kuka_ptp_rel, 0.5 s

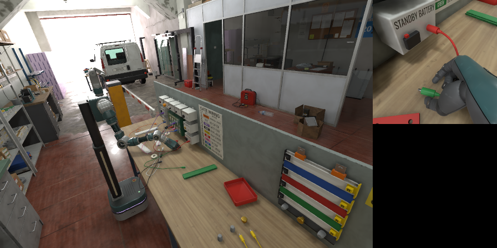R joints 6 12 34 91 10 -55 48, 529 -475 874, 54 24 -81, 35 -93 -4, 18, tips 15 24 124, 15 70 125, 7 44 72, -10 41 64, -22 39 58. Torso joints 800. Base. Camera 12 -1770 1763, 39 81 -44, 87 -48 -11

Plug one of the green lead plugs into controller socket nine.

PTP_REL {A1 -1.51, A2 1.41, A3 1.75, A4 6.04, A5 2.21, A6 -5.74, A7 -0.22}
GRIP(16.1)
SET_thumb({thumb_x -0.1, thumb_y 1.0, thumb_z 0.0})
SET_index({index_x 0.1, index_y -2.6, index_z 0.4})
SET_middle({middle_x 0.0, middle_y -1.1, middle_z 1.8})
SET_ring({ring_x 0.0, ring_y -1.0, ring_z 0.8})
SET_little({little_x 0.7, little_y -0.1, little_z 1.2})
